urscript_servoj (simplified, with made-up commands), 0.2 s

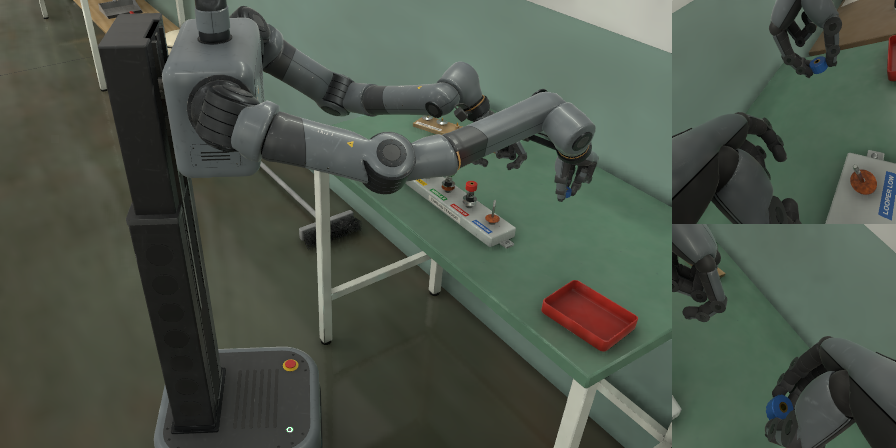R joints 68 26 -36 47 71 -66 -26, 771 -117 159, 0 1 -100, 67 74 1, 19, tips 16 26 124, 25 62 125, 6 60 124, -14 43 56. L joints 44 21 -37 92 24 -79 43, 660 26 135, -1 -9 -100, -99 15 0, 25, tips 17 -18 108, 26 -74 109, 6 -44 75, -13 -40 66. Torso joints 695. Base. Camera 238 -1312 946, 3 81 -58, 100 -4 -1
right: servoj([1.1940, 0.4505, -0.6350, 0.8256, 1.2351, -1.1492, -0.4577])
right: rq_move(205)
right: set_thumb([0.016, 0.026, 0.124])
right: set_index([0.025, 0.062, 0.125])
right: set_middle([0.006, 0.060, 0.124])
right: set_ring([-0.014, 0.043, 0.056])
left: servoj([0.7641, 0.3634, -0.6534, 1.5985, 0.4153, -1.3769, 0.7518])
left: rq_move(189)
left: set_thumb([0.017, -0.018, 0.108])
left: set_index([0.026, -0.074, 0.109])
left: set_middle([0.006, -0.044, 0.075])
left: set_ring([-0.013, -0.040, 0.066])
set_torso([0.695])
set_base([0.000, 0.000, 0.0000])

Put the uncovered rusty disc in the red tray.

right: rq_move(244)
right: set_thumb([0.018, 0.040, 0.120])
right: set_index([0.024, 0.054, 0.122])
right: set_middle([0.006, 0.054, 0.121])
right: set_ring([-0.013, 0.043, 0.057])
left: servoj([0.8024, 0.2941, -0.6997, 1.5631, 0.4009, -1.3753, 0.7627])
left: set_thumb([0.018, -0.017, 0.108])
left: set_index([0.027, -0.074, 0.109])
left: set_middle([0.006, -0.044, 0.074])
set_base([0.000, 0.000, -0.0001])
